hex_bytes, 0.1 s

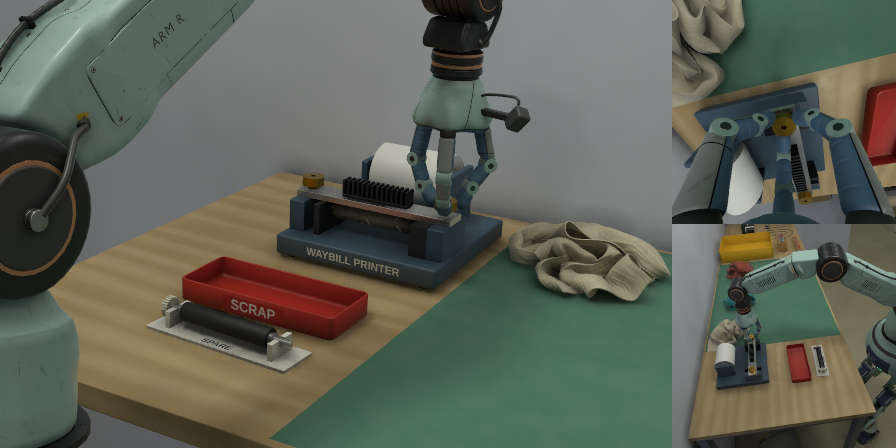R 148 420 1273, -1 100 -2, -95 -1 -30, 21, tips 0 -19 146, 17 9 147, -16 9 146. Base. Camera 519, 1 34 94, 100 -4 0

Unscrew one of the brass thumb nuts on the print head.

8008008008058076A5F42800800800800800800800800800800800800
